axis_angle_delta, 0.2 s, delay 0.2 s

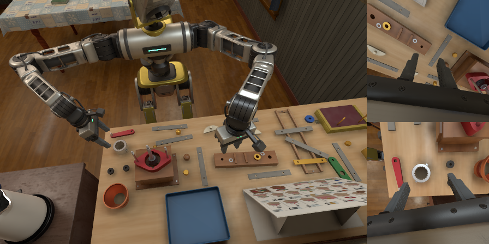R 381 -257 148, 5 34 -94, 98 15 11, 78. L 548 201 223, 1 0 -100, 23 -97 0, 39. Base. Camera 838 21 827, -57 5 -82, 15 99 -4

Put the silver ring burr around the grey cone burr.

right position: -1.3 1.7 -2.3; rotation: 0.31 0.33 -0.89 15.9
left position: 0.1 0.2 -0.1; rotation: 0.64 0.66 0.38 0.6
base: 0.0 0.0 0.0
